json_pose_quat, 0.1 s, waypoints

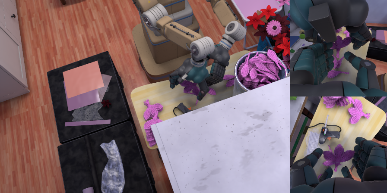R 658 -118 123, 12 -24 -96, -88 -47 1, 107, tips 0 -69 180, 43 64 183, 14 64 183, -14 64 183, -43 64 183. L 627 -46 117, 39 -78 -49, -92 -36 -16, 35, tips 0 33 180, 43 -29 183, 14 -29 183, -14 -29 183, -43 -29 183. Camera 1176 -348 1286, -43 2 -90, 31 94 -13
{"right": {"position": [0.658, -0.118, 0.123], "rotation": [0.073, 0.849, -0.511, 0.113], "gripper": 0.107, "thumb": [0.000, -0.069, 0.180], "index": [0.043, 0.064, 0.183], "middle": [0.014, 0.064, 0.183], "ring": [-0.014, 0.064, 0.183], "little": [-0.043, 0.064, 0.183]}, "left": {"position": [0.627, -0.046, 0.117], "rotation": [0.224, 0.690, -0.518, 0.453], "gripper": 0.035, "thumb": [0.000, 0.033, 0.180], "index": [0.043, -0.029, 0.183], "middle": [0.014, -0.029, 0.183], "ring": [-0.014, -0.029, 0.183], "little": [-0.043, -0.029, 0.183]}}

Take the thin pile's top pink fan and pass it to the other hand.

{"right": {"position": [0.656, -0.119, 0.124], "rotation": [0.072, 0.851, -0.507, 0.113], "gripper": 0.105, "thumb": [0.000, -0.068, 0.180]}, "left": {"position": [0.632, -0.055, 0.115], "rotation": [0.225, 0.689, -0.518, 0.454], "gripper": 0.036}}
